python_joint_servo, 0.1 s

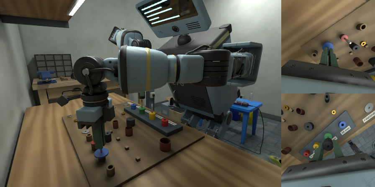R joints 152 15 -107 112 -65 74 115, 401 -20 137, 1 -2 -100, -46 -89 1, 30. L joints 123 15 -91 48 92 -91 -11, 675 159 68, 0 0 -100, -71 -70 0, 5. Torso joints 351. Base. Camera 780 526 308, -55 -80 -25, -82 57 -3
right.servo_j([2.651, 0.270, -1.868, 1.946, -1.129, 1.289, 2.010])
right.gripper.move(0.030)
left.servo_j([2.144, 0.253, -1.589, 0.845, 1.603, -1.582, -0.197])
left.gripper.move(0.005)
torso.move(0.351)
base.move(0.000, 0.000, 0.000)

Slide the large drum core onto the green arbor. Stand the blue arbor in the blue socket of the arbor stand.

right.servo_j([2.637, 0.272, -1.882, 1.957, -1.150, 1.273, 2.017])
right.gripper.move(0.024)
left.gripper.move(0.000)
